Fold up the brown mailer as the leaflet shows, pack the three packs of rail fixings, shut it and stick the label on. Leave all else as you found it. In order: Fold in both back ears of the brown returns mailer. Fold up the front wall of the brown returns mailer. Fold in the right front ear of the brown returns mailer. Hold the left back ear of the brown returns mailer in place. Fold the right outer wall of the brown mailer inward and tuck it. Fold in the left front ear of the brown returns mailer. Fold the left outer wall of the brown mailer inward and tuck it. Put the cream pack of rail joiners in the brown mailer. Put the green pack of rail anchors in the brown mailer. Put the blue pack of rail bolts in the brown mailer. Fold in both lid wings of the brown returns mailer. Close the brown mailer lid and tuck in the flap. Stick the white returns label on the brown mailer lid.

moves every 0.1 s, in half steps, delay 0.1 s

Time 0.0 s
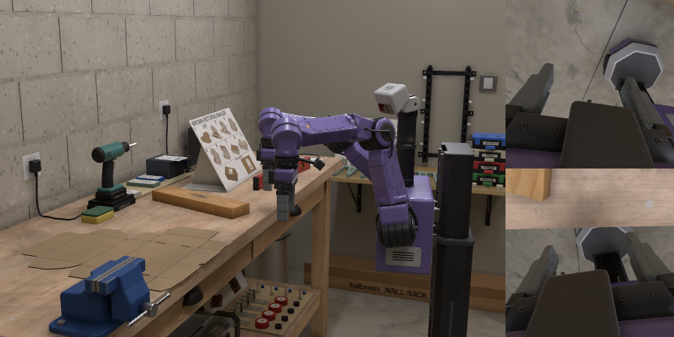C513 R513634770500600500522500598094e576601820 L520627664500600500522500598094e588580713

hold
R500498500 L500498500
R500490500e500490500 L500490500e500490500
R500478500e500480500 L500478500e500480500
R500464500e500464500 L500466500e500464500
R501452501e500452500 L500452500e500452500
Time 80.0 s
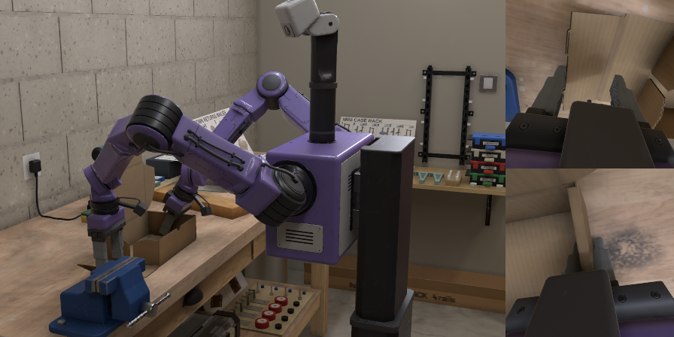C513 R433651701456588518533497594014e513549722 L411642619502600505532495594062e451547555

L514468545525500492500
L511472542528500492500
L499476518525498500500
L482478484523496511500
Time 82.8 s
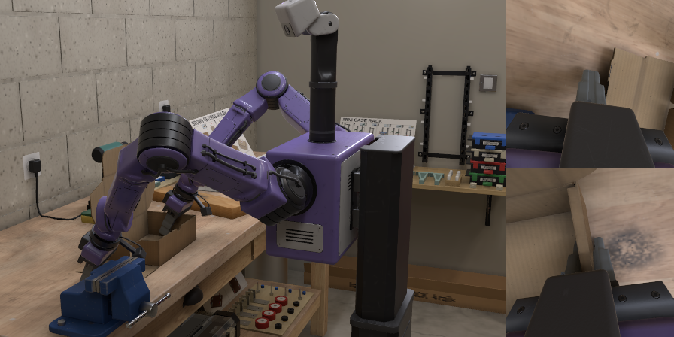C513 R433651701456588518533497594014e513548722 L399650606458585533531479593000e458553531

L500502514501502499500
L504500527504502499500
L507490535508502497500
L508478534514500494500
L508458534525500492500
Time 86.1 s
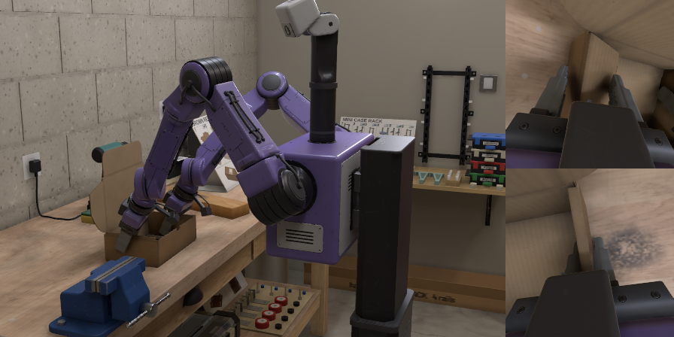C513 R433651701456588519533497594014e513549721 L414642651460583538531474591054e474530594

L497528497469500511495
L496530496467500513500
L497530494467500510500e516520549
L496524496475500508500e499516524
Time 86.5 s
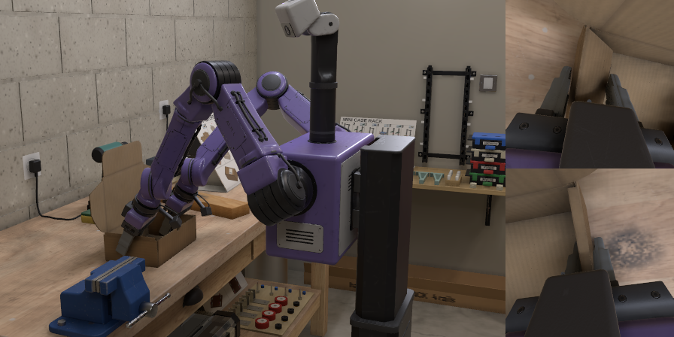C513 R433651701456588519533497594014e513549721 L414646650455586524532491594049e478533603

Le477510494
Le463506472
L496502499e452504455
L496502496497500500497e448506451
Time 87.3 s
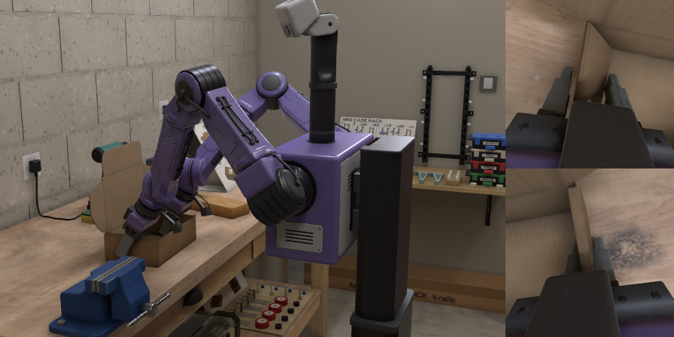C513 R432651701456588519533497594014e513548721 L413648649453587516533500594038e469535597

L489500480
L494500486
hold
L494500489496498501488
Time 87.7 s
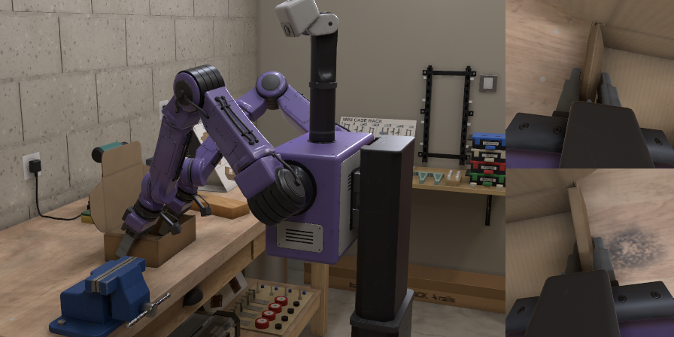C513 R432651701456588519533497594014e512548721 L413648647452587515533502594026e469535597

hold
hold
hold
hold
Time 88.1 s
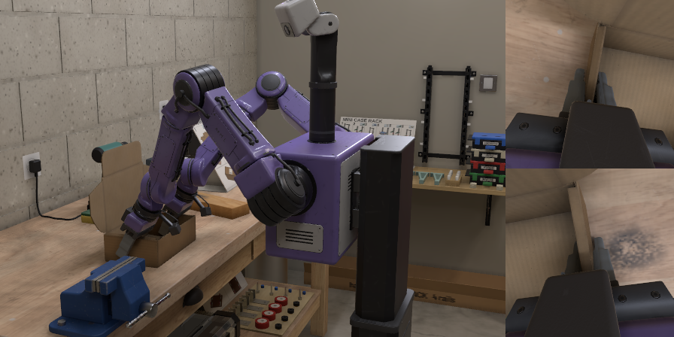C513 R432651701456588519533497594014e512548721 L412648646452587515533502594016e469535596

L496500499496500501492
hold
L497500500
hold
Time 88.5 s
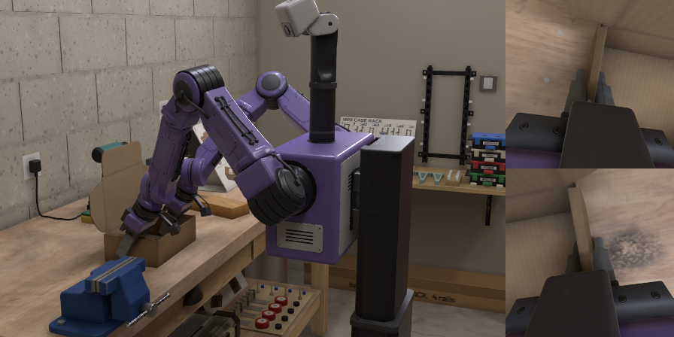C513 R432651701456588519533497594014e512548721 L412648646452587515533502594013e469535596

hold
L499500499497498503504
hold
hold
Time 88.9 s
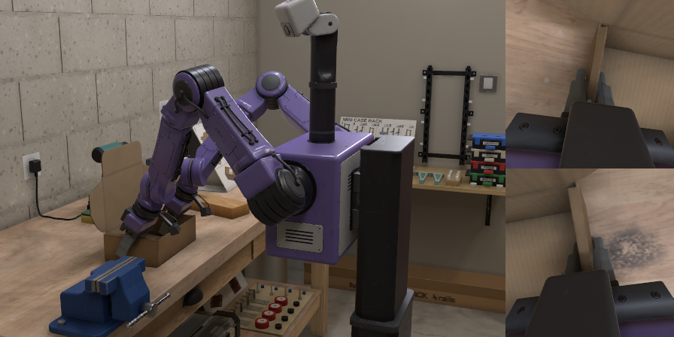C513 R432651701456588519533497594014e512548721 L412648646452587515533502594013e469535596

L500512500
L500522500
L499530501
L499538501
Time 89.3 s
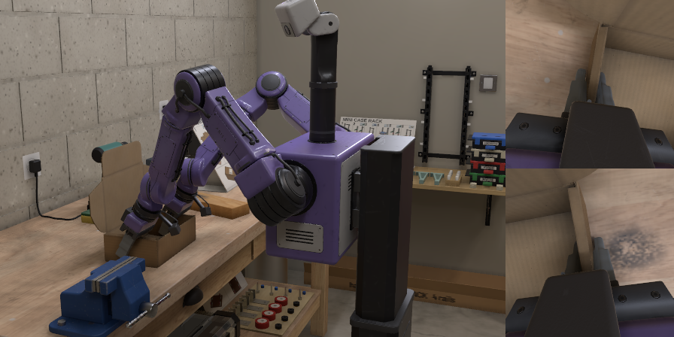C513 R432651701456588519533497594014e512549721 L412648646452586515533502594013e469535597

hold
L500536500496498499500
hold
L499530499494498500500
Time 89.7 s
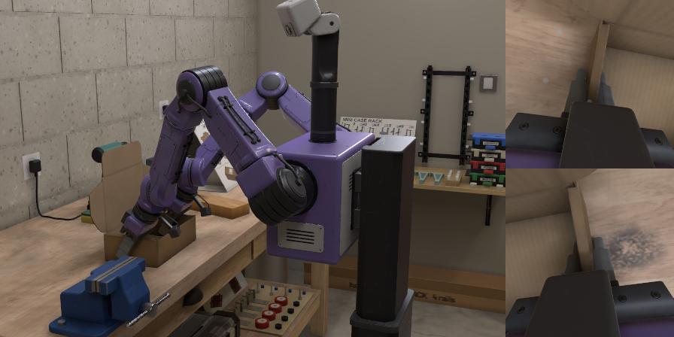C513 R432651701456588519533497594014e512549721 L412650646452586516533501594013e469535599

hold
hold
hold
L497530500
hold
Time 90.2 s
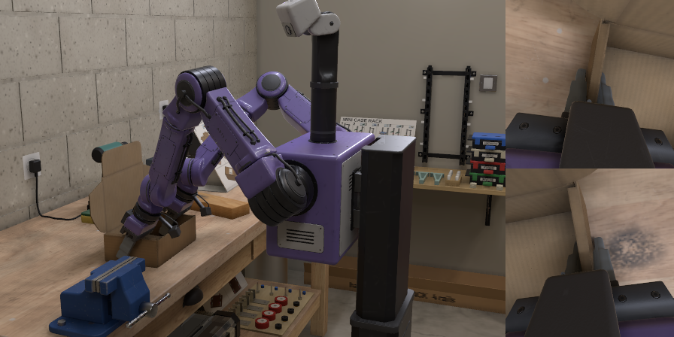C513 R433651701456588519533497594014e512549721 L412650646452587515533502594013e469536598

hold
hold
L497530500
R497512506
R497516506508500503510 L497530500496498501510
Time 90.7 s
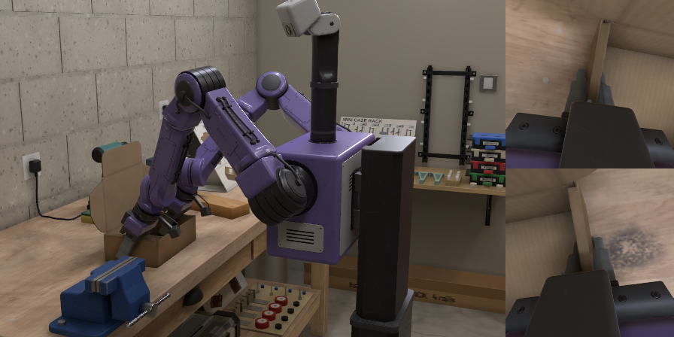C513 R433651701456588519533497594014e512549721 L412650646453587515533502594013e468536598

R497520506508500503503 L497532500496498501504
R499522504
R497524503 L494526500
R497522503
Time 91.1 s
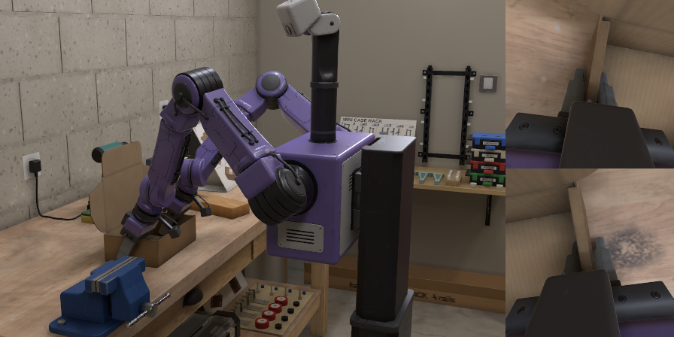C513 R433651701456587521533495594017e512548720 L413651646454588515534501594018e467536597

R497518503 L494520500
R497514503 L493516499
hold
hold
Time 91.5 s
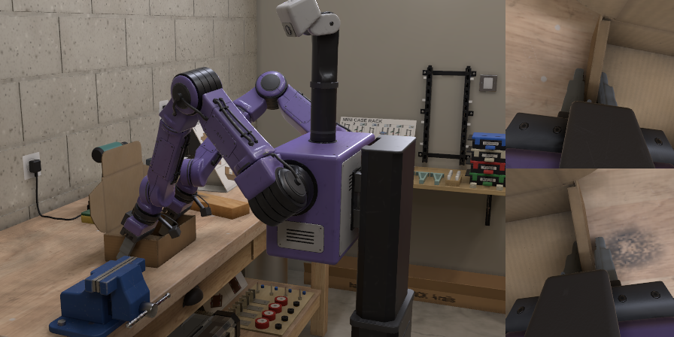C513 R433651701457588521533494594017e512548720 L413651646455588515534502594018e467537597

hold
hold
L493508499499498507490
L493500499
hold
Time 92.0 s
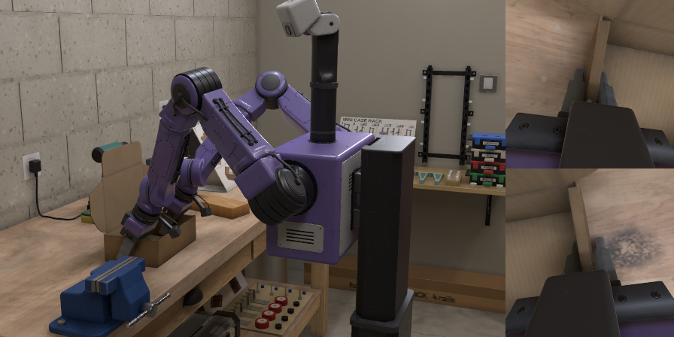C513 R433651701456588521533494594017e512548720 L413651646455588515534502594018e467537597

L493504501
R497514503 L493508501
R497514503503500503500 L493514501
L493518501e518508535
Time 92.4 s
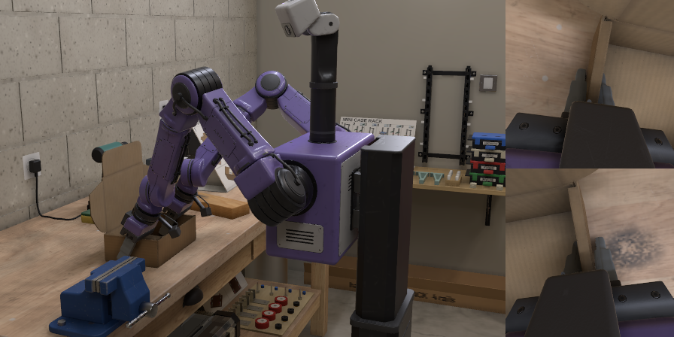C513 R433651701456587521533494594017e512548720 L413651646455588514533502594013e467536596

L493520501e520508540
hold
L493522501
hold
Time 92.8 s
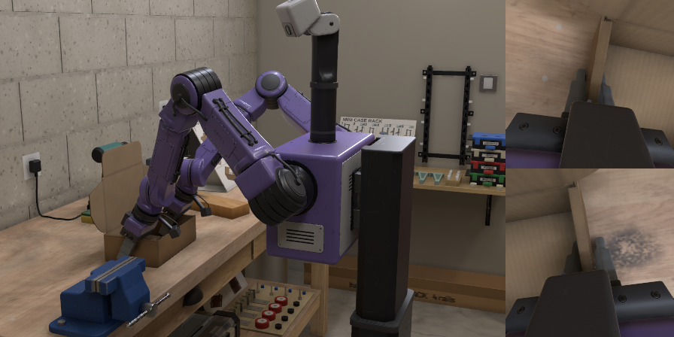C513 R433651701456587521533494594017e511548720 L413651646455588515533501594013e467536596

L493522501497498508508
hold
hold
L493522501499500507500
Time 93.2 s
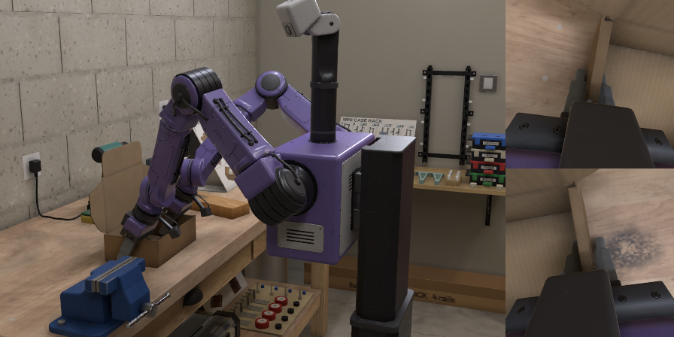C513 R433651701456587521533494594017e512548720 L413651646454588514533502594014e467537597

L493522501499500507510
L493522501499500507503
L493522504
hold
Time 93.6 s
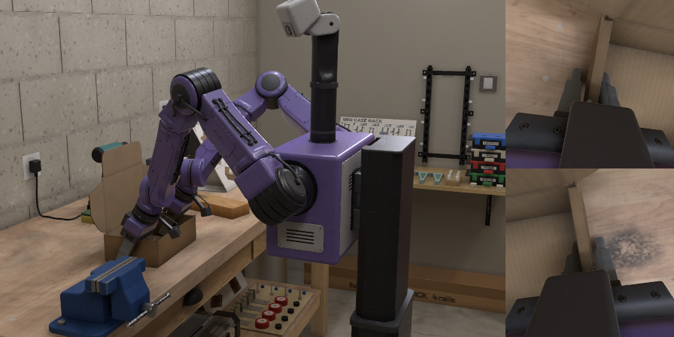C513 R433651701456587521533494594017e512548720 L413651646455588513533502594017e466537596

hold
hold
hold
L492516506
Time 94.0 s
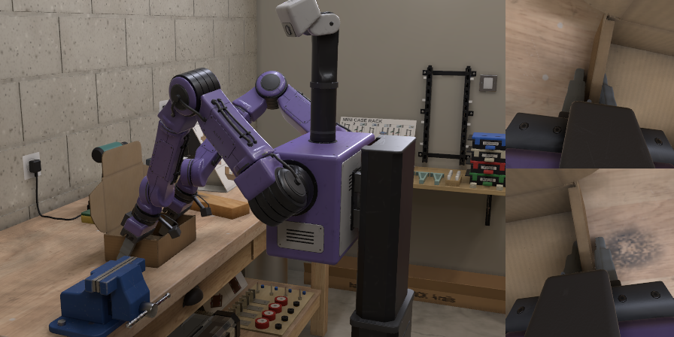C513 R433651701456587521533494594017e512548720 L413652646455588513532502595016e466537596

L492512506499502510492
L492508506
L490506504
hold
hold
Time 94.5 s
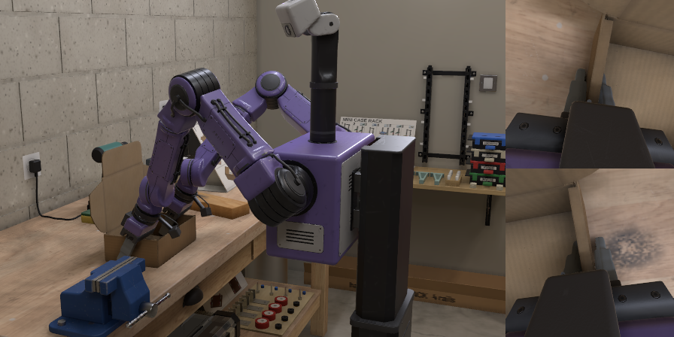C513 R433651701456587521533494594017e512548720 L413652646455588513533502594013e466537596

hold
L492506503
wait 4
R497498503501500504517 L492490503499500510520
R496482501e510492504 L492472503
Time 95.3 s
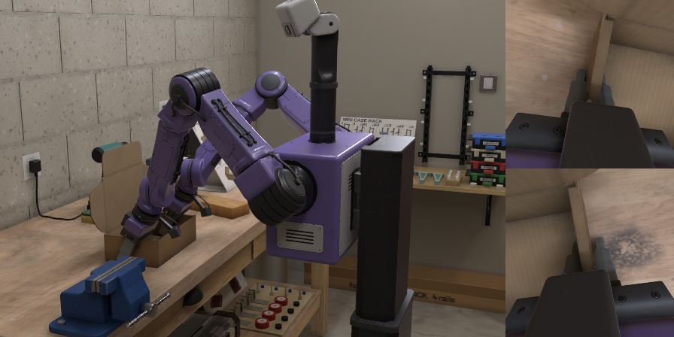C513 R433651701456587521533494594018e512548720 L413651646455588514533502595013e466537596

R496454501e523480506 L492446503
R494424500e534470506 L493418501
R497388497e549458507 L499388501
R501364496500500500536e559452506 L506362500501500501540
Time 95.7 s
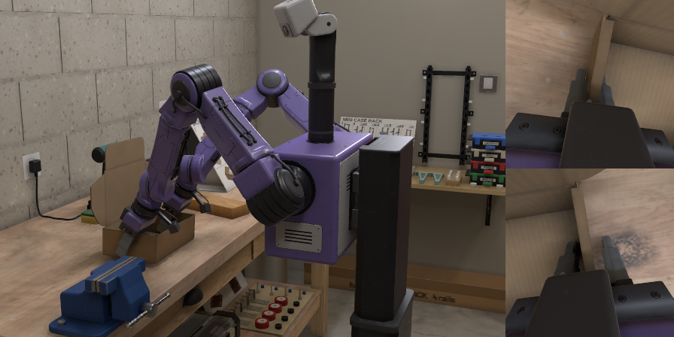C513 R432645701455587521533494594034e516544721 L412644646452587513533504594016e469532591

R510348493499502496500e568452508 L520350494499500493539
R525346492496502490500e572456510 L542352489496502484500
R558358490490506476500e576462514 L575368476490504470500
R595376487484508465500e579468517 L600386459487506459500
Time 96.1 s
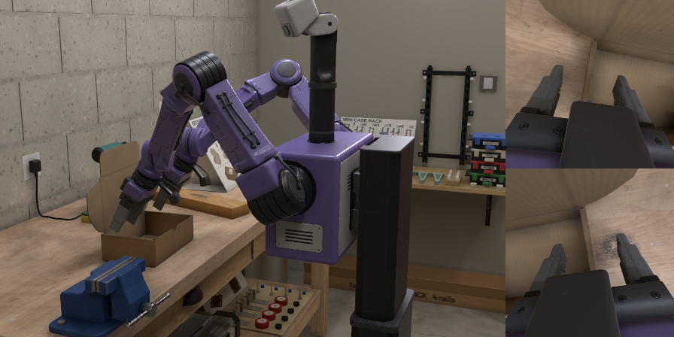C513 R434623701457588521534494594070e527537723 L415623645455588512533503595070e472526574

R627400483477510452500e579476517 L605408429482508445500
R647420477475510446500e576480517 L592424402480510438500
R647438480473510445500e571488517 L571438390482510439500
R634450487475508449500 L557446393486508449500e490526400
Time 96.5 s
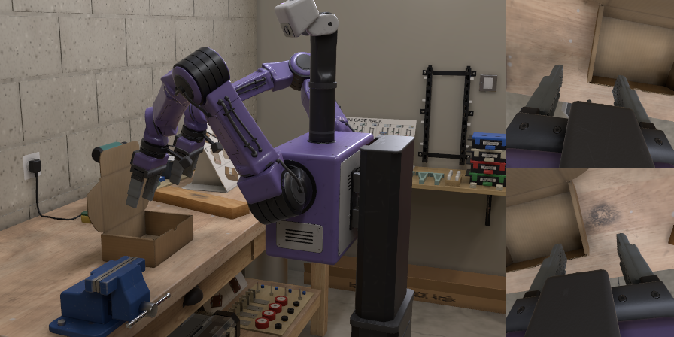C513 R451607699478596514538495593070e539534725 L429608635478597506536503593070e472527557

R609460493479506459500 L545456412489506463500e490528417
R583466499484504470500 L540462435492504475500e489528432
R554478500490502482500 L527474459e489522458
R531488500494502489500 Le492514477
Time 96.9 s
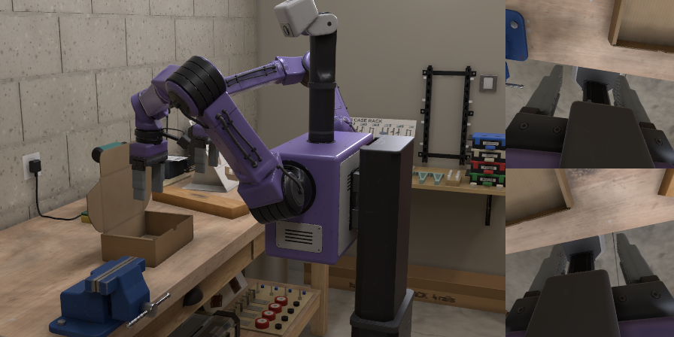C513 R467601698497600504540497592070e546533727 L436601622497600501540500592070e471531546

L506496489497500494500
hold
R500500500 L500502500
hold
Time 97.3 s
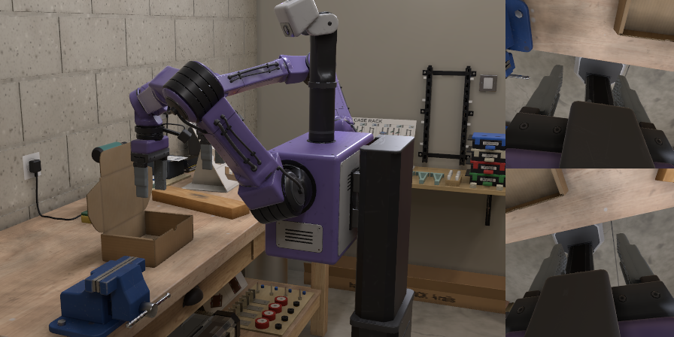C513 R470600698501600503540497591070e546533727 L437600620500600500540500592070e471532545

L501498501
R500492500e499492499 L500492500e500492500
R500478500e499478499 L500476500e501478499
R500458500e501460499 L500458500e501460499
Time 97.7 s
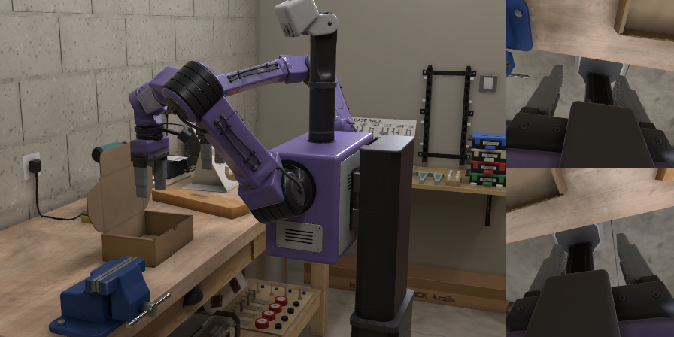C513 R470600698501600503540497591070e546532727 L437599621500600500540500592070e471531545

R500440500e503446497 L500440500e503446500
R501430499e501438496 L501430499e506438500
R501430499e501436496 L501430499e503438500
R500436500e501438499 L501436499e501438499
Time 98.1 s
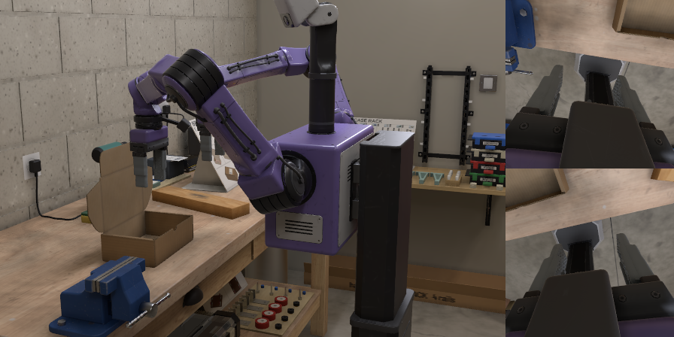C513 R470591698501600503540497591070e547524727 L437591621500600500540500592070e471523545

R500440500e500440500 L500440500e500440500
R500442500e500440500 L500442500e500440500
R500440500e500440500 L500442500e500440500
R500446500e497442503 L500448500e497442500
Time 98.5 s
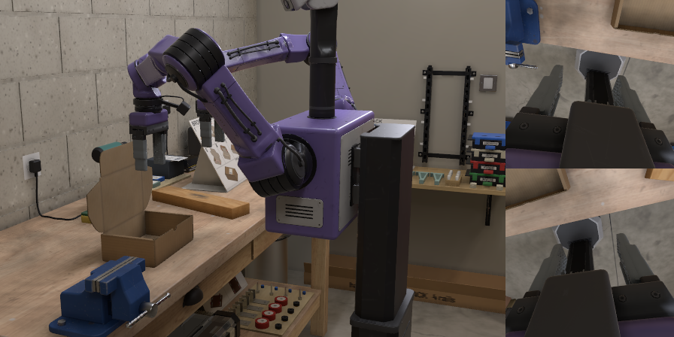C513 R470583698501600503540497591070e547517727 L437583620500600500540500592070e471516545

R500460500e496452504 L500462500e494450500
hold
hold
hold
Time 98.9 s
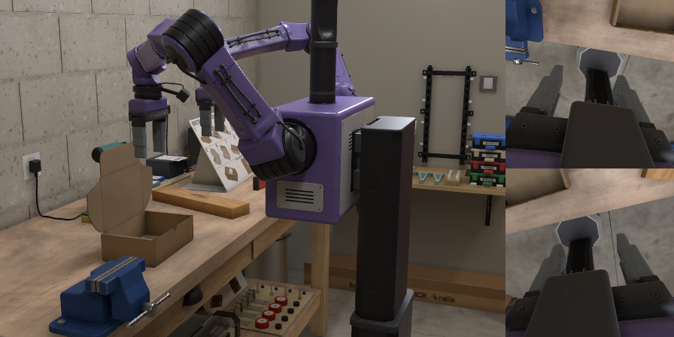C513 R470576698501600503540497591070e546509727 L437576620500600500540500592070e470508545

hold
hold
hold
B500500502
